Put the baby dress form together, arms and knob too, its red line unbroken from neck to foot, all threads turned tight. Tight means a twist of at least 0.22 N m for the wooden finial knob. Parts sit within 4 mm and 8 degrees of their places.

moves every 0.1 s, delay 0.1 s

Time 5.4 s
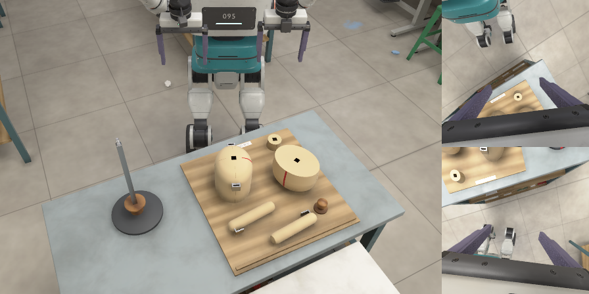C548 R469707528500600500400500499128e411653574 L550705529500600500600500501128e605651578

hold
R500498500 L500498500
R500494500e500494500 L500494500e500494500
R500488500e500487500 L500488500e500487500
R500482500e500482500 L500482500e500482500
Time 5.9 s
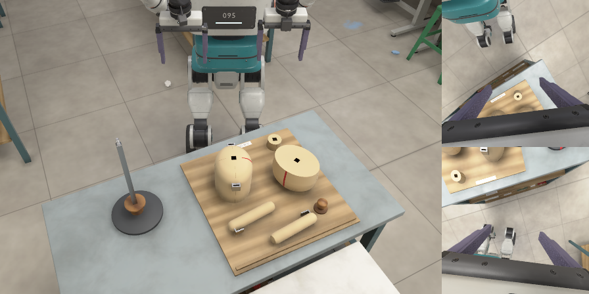C548 R469704528500600500400500499128e412650574 L550702529500600500600500501128e605648578

R500477500e501480500 L500477500e499480500
R500476500e501479500 L500476500e499479500
R500477500e501479500 L500477500e499479500
R500479500e500480500 L500479500e500480500
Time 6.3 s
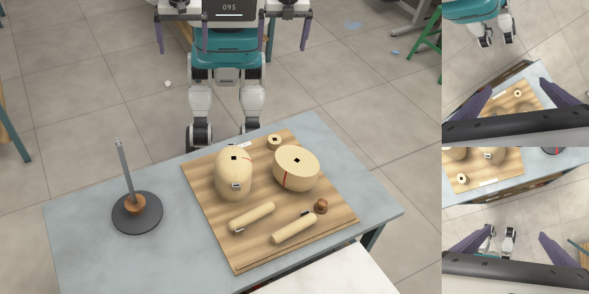C548 R469694528500600500400500499128e412641574 L550692529500600500600500501128e604639578

R500480500e500480500 L500480500e500480500
R500480500e500480500 L500480500e500480500
R500482500e500480500 L500481500e500480500
R500482500e500480500 L500481500e500480500
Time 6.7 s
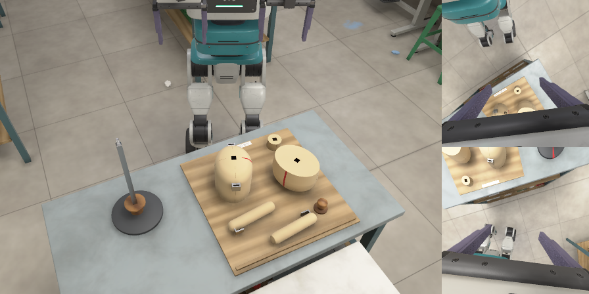C548 R469685528500600500400500499128e412632574 L550683529500600500600500501128e604630578

R500481500e500480500 L500481500e500480500
R500480500e500480500 L500481500e500480500
R500480500e500480500 L500480500e500480500
R500480500e500480500 L500480500e500480500
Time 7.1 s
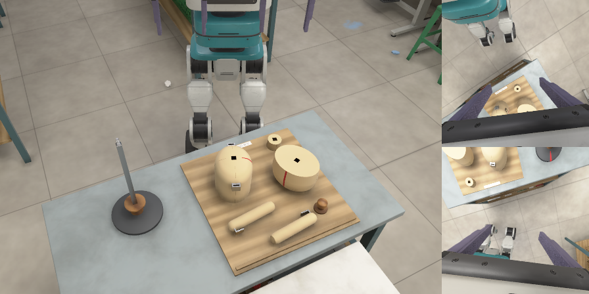C548 R469676528500600500400500499128e412623574 L550674529500600500600500501128e604621578

R500480500e500480500 L500480500e500480500
R500481500e500481500 L500481500e501480500
R500483500e499481499 L500483500e501481500
R500487500e498482499 L500487500e502482499
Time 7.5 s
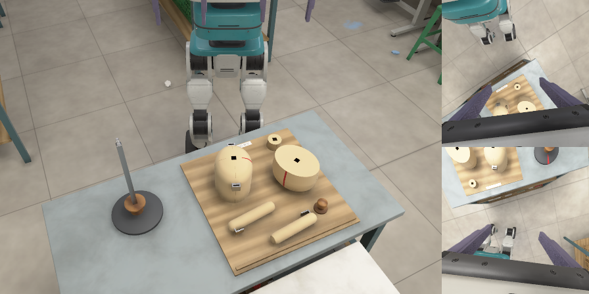C548 R469668528500600500400500499128e412614574 L550666529500600500600500501128e605613578

R500493500e499489500 L500493500e501489499
R500498500
hold
hold
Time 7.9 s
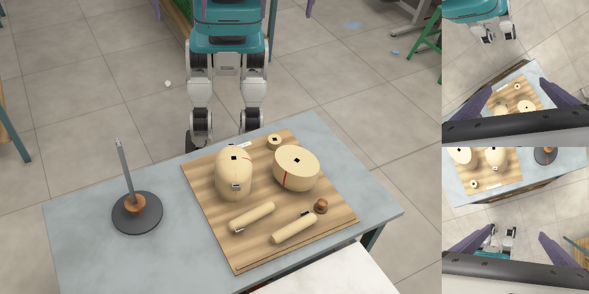C548 R469666528500600500400500499128e411611574 L550664529500600500600500501128e605610578

hold
hold
B504500498
B517500491
B533500483
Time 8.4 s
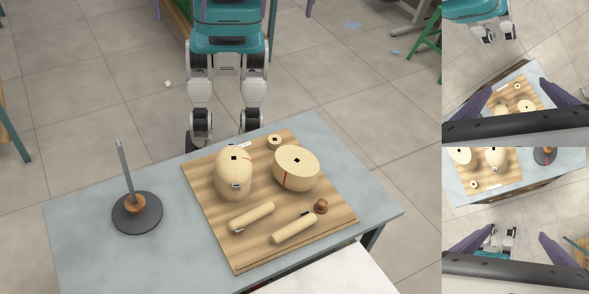C548 R468666526500600499400500500128e411611572 L549663527500600499600500500128e604610574

B544499477
L499502496 B547499475
B542499477
B529499484
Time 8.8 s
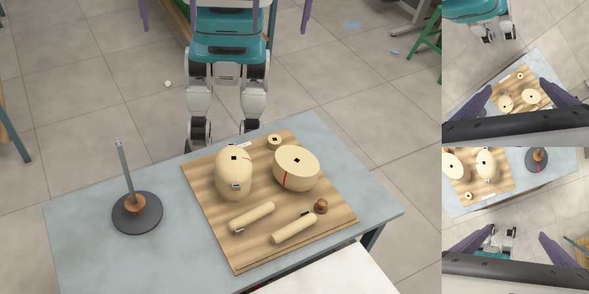C548 R460666508500600500400500507128e407611560 L540664503500600500600500493128e600610548

B512500494
hold
hold
L501499501
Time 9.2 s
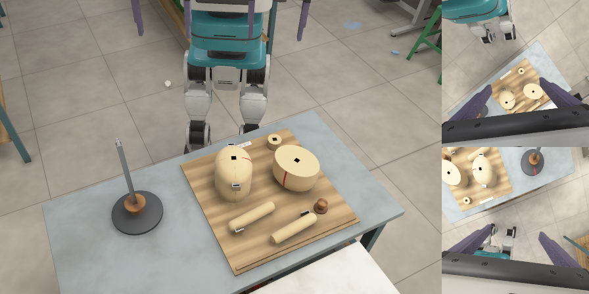C548 R459666507500600500400500508128e406611558 L539664501500600500600500492128e599610544

hold
hold
hold
hold
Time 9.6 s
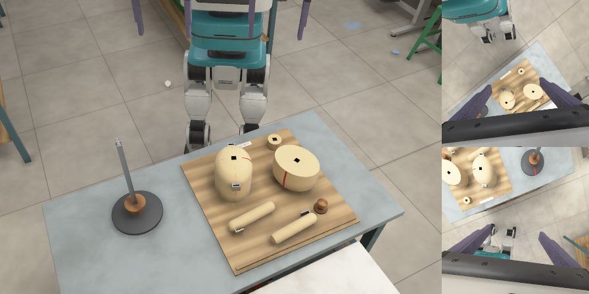C548 R459666507500600500400500508128e406611558 L539664501500600500600500492128e599610544

hold
L500498500
L500498500500499500500
L500503498500497500500
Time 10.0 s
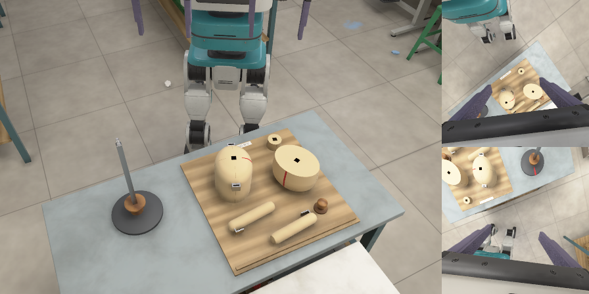C548 R459666507500600500400500508128e406611558 L539663501500600500600500493128e599610544

L502510494499493499500
L504519488498482498500
L506525485496471497500
L507526485495464497500e494495502
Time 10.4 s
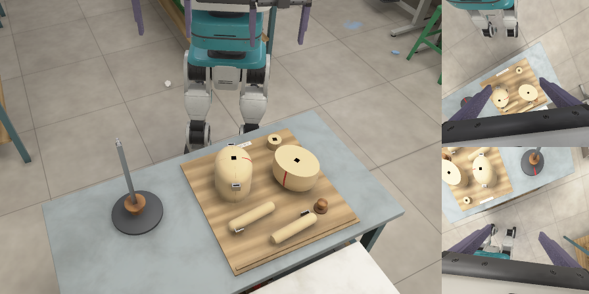C548 R459666506500600500400500508128e406611558 L541673495504600497597497526128e598610543

L507523485493461497500e494497500
L506521485492459498500e496501495
L506522485492459499500e498506491
L506522485491459499500e496505492
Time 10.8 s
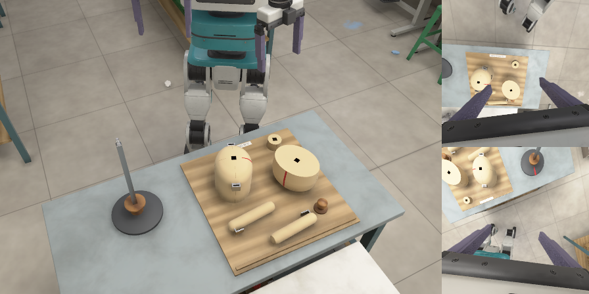C548 R459666507500600500400500508128e406611558 L544681489511599491569499573128e596610541

L506522485490460500500e497507491
L506521485489460501500e496505492
L507521486488460501500e496507490
L506521486488460502500e496509489
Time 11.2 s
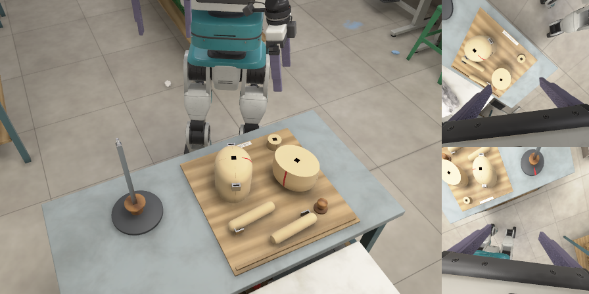C548 R459666507500600500400500508128e406611558 L547691483519597484514514598128e594613537

L505521485487460503500e496511488
L506521484486460503500e498514486
L506521485485461504500e496512488
L506521485484461505500e497513488
